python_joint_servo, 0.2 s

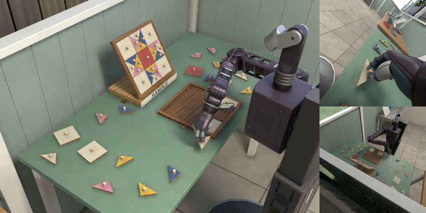R joints 80 18 -96 132 63 -55 24, 264 111 63, 0 0 -100, -9 100 0, 4, tips 12 31 105, 21 47 106, 5 49 105, -8 34 52, -18 33 47. Torso joints 593. Base. Camera -301 928 1011, 55 -55 -63, -70 -71 1
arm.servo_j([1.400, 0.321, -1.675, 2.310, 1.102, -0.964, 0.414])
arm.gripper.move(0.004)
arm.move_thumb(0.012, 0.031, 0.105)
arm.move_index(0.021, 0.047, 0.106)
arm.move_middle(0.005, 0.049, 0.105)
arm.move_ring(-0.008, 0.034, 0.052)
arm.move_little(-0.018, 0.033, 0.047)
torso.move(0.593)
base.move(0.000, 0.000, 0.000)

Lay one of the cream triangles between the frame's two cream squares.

arm.servo_j([1.449, 0.482, -1.669, 2.378, 1.207, -0.924, 0.305])
arm.gripper.move(0.000)
arm.move_thumb(0.013, 0.039, 0.103)
arm.move_index(0.020, 0.044, 0.105)
arm.move_middle(0.005, 0.046, 0.104)
arm.move_ring(-0.009, 0.035, 0.050)
arm.move_little(-0.018, 0.034, 0.045)
